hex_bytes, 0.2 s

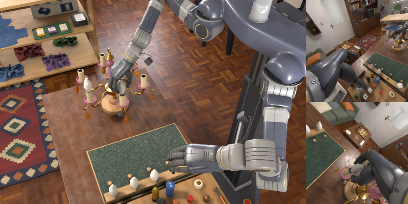R -132 973 1034, 1 100 1, -84 1 -54, 37, tips 15 21 124, 23 73 125, 6 73 125, -10 40 66, -21 39 58. L 112 785 539, -13 91 40, 98 16 -6, 96, tips 15 12 123, 21 -106 124, 4 -106 125, -13 -107 122, -28 -104 102. Base. Camera 1217, 0 72 70, 100 0 0

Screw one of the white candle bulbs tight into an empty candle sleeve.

7F78098087FD7EF4A89D58008008008008008008008008008008008007FD7FF80E800800800800800800000800800800800800800800800800800800800800800800800800800
